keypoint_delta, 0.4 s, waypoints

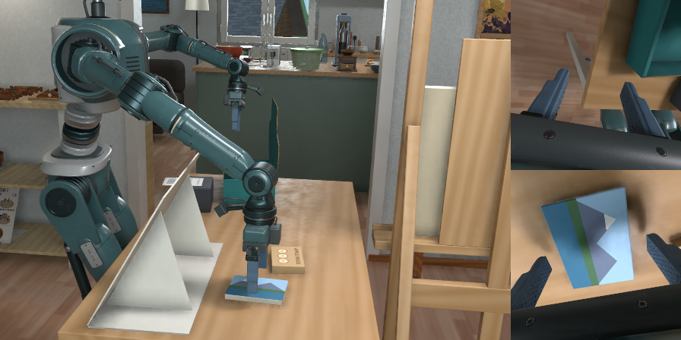R 17 549 1110, -1 100 -1, 17 1 99, 110. L -59 426 2014, -2 97 -26, -9 -26 -96, 60. Base. Camera 590, 1 28 96, 100 -2 0

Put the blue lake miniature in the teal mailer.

R502525496500501506502500493 L500500500
